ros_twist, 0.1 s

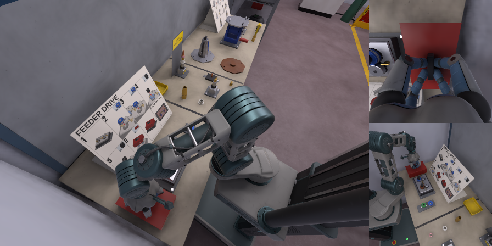R 352 384 865, 0 0 -100, 56 83 0, 21, tips 0 -19 156, 20 0 157, 0 20 157, -19 0 156. Base. Camera 209 423 1529, 28 -50 -82, -81 -59 7

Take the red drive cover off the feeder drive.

twist: {linear: {x: 0.001, y: -0.001, z: -0.010}, angular: {x: 0.00, y: 0.00, z: 0.00}}
gripper: {position: 0.006}
thumb: {thumb_x: 0.000, thumb_y: 0.000, thumb_z: 0.000}
index: {index_x: 0.000, index_y: 0.000, index_z: 0.000}
middle: {middle_x: 0.000, middle_y: 0.000, middle_z: 0.000}
ring: {ring_x: 0.000, ring_y: 0.000, ring_z: 0.000}
cmd_vel: {linear: {x: 0.000, y: 0.000}, angular: {z: 0.00}}
